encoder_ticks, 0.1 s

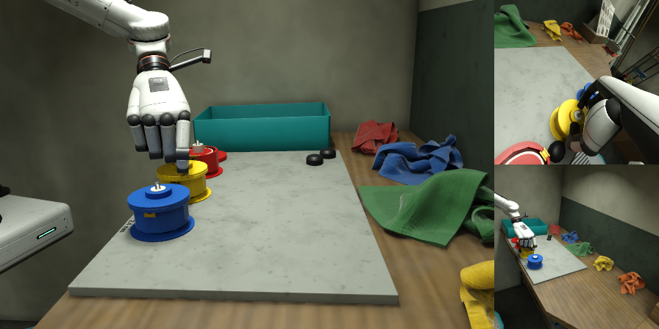R joints -41 3 117 -63 79 90, 489 192 865, 2 2 -100, 61 -79 0, 21, tips 24 37 153, 25 95 154, 9 64 89, -14 60 80, -31 59 73. Torso joints 356. Base. Camera 898 -397 1095, -40 87 -30, 92 40 -5
1585,2080,3384,1328,2947,3076,21,24,37,153,25,95,154,9,64,89,-14,60,80,-31,59,73,356,0,0,2048

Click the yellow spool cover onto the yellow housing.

1585,2085,3385,1329,2950,3068,6,25,44,153,25,90,155,9,63,89,-14,60,80,-30,59,73,354,0,0,2048
